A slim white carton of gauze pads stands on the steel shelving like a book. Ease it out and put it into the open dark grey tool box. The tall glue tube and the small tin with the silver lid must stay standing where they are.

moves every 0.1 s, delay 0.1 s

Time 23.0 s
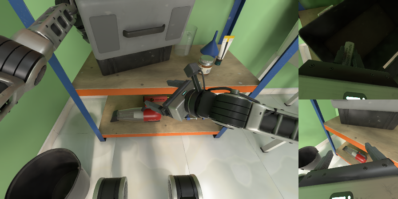C546 R509572327440542567567482572100e612563275 L449569403524584549590500456025e435533304

L501506499
hold
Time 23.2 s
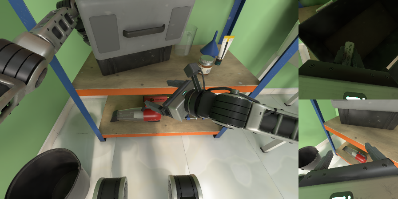C546 R509572327440542567567482572100e612563275 L449571403524584549590500456025e435535304

hold
hold
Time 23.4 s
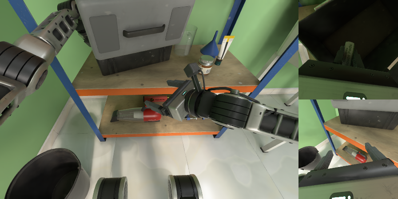C546 R509572327440542567567482572100e612563275 L449572403524584549590500456025e435535304

L499500500500500500521
hold
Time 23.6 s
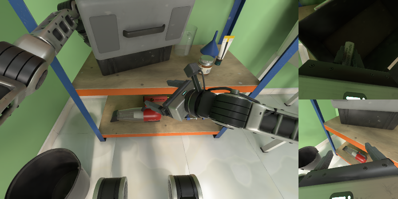C546 R509572327440542567567482572100e612563275 L449572403524584549590500456045e435535304

L500500500
hold
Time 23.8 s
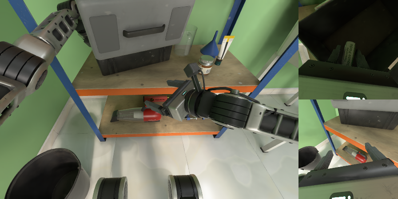C546 R509572327440542567567482572100e612563275 L449572403524584549590500456046e435535304

L500498500
L500494501
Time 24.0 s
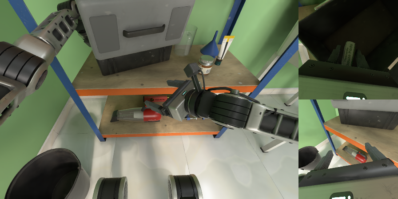C546 R509572327440542567567482572100e612563275 L449571403524584549590500456046e435535304

L501489501
L502486501501501500500
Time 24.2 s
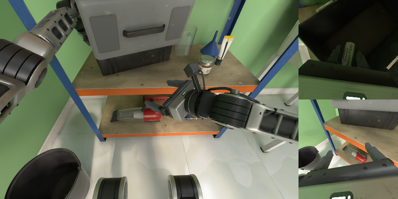C546 R509572327440542567567482572100e612563275 L449570403524584549590500456046e435534304

L503481502503502500500
L505474505506504500500
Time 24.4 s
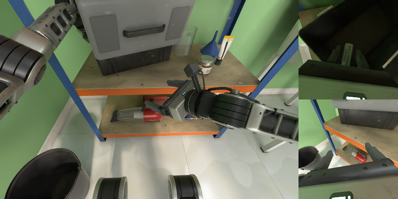C546 R509572327440542567567482572100e612563275 L449565403525583550589501454046e435532304

L508471508509506500500
L509471512512507500500
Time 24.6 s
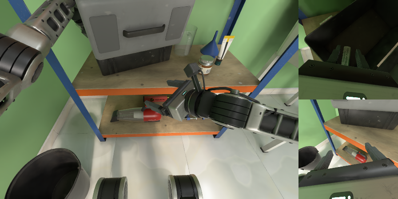C546 R509572327439542567567482572100e612563275 L451560404527580553587503452046e435531304

L507474515514508501500
L505478516515509502500
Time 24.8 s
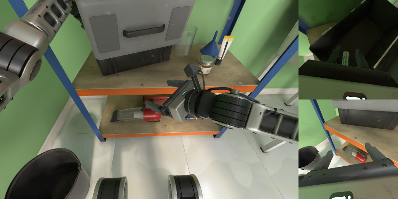C546 R509572327440542567567482572100e612563275 L453553408530573561584510446046e435529304

L502482515516507505500
L500482514516504507500
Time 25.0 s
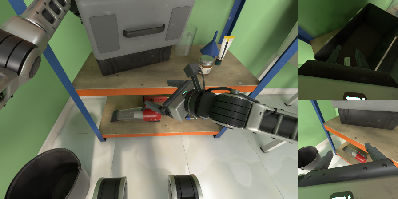C546 R509572327440542567567482572100e612563275 L453548411532567567580520443046e434529304

L494482507515501508500e486521496
L487482496514499509500
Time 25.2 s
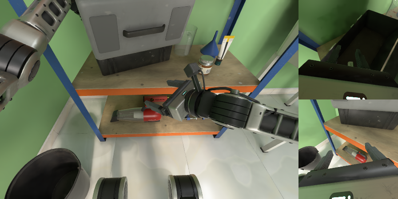C546 R509572327439542567567482572100e612563275 L453544413528561574577531445046e432533304

L482485486512498509500
L482487481511497510500
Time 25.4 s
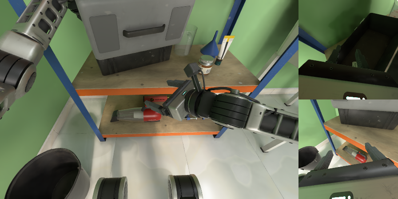C546 R509572327439542567567482572100e612563275 L448541410523555580576542450046e424539301

L483489482512497512500
L483489488512496512500
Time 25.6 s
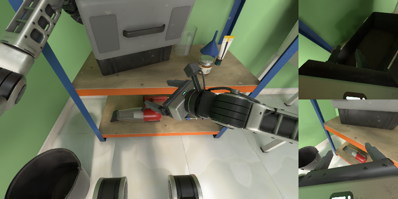C546 R509572327439542567567482572100e612563275 L444539406516549585573553456046e418544297

L485490494510497513500
L488491498507499515500
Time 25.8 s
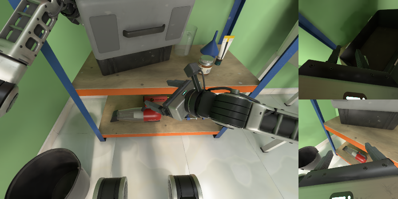C546 R509572327439542567567482572100e612563275 L441536405509544590568563462046e414546295

L488495498503501516500
L485497494500501517500
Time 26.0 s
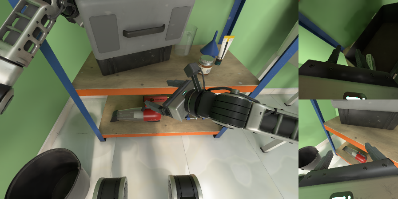C546 R509572327439542567567482572100e612563275 L439535404505542591562570464046e413546295

L484497487498500514500
L486493479499499508500
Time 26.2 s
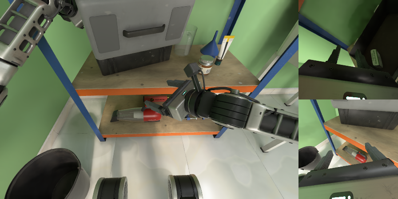C546 R509572327440542567567482572100e612563275 L436535402500543590552577463046e411545294

L491491474501500503500
L496492471
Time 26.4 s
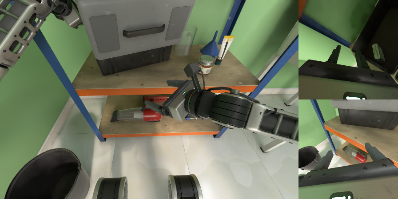C546 R509572327439542567567482572100e612563275 L433533397498543590549579464046e407544292

L501494470
L504496470e488507488
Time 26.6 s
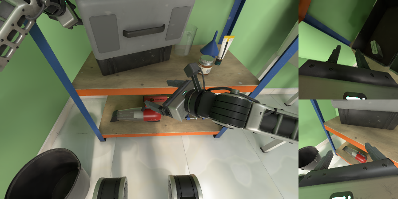C546 R509572327439542567567482572100e612563275 L433531391498542591549580464046e403545289

Re499503498 L506501470499501500500
L508504470498500500500
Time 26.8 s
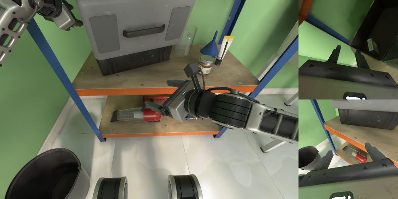C546 R509572327439542567567482572100e611563274 L434531382498543590548580463046e399548284

L510506471
L509507471498499499500
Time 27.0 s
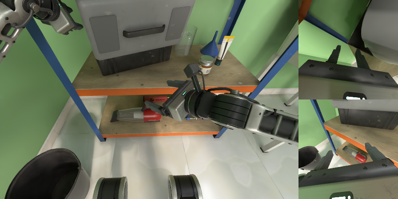C546 R509572327440542567567482572100e611564274 L436532376498544590548579463046e397549282

L506507471498498499500
L504506470498498499500
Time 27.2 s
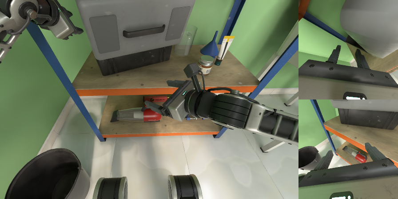C546 R509572327440542567567482572100e611564274 L438533371498545589549578462046e396549281

L500504466498498498500
L496502461499498496500
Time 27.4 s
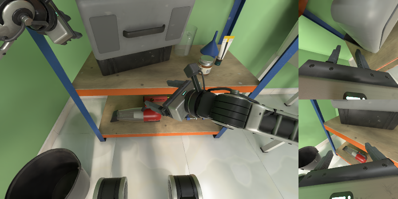C546 R509572327439542567567482572100e611564274 L438535362496546589551577462046e393550277

L493500457499498496500
L492501455499498496500
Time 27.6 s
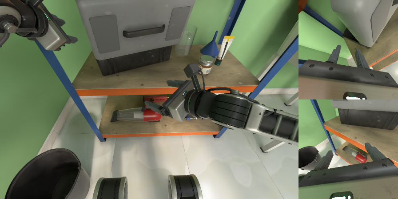C546 R509572327439542567567482572100e611564274 L437535355497546589554576463046e391550274

L494501459499499496500
L496501465499499497500
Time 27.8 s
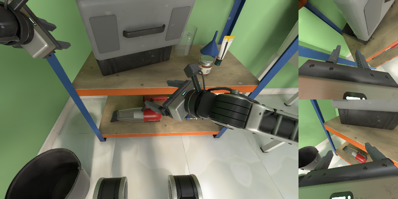C546 R509572327439542567567482572100e611564274 L436535345497547588556574463046e386550268

L497500474
L497500482500499499500
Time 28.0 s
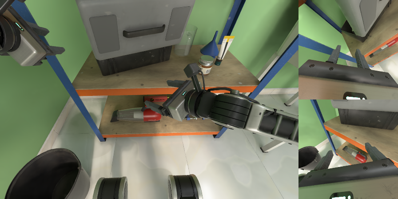C546 R509572327439542567567482572100e611564274 L435535336497547588558573463046e382548261

L498500489
hold
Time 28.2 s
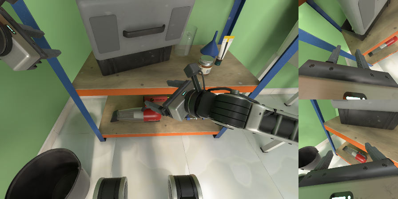C546 R509572327440542567567482572100e611564274 L434535334497547588559573464046e381547259

hold
L500500500
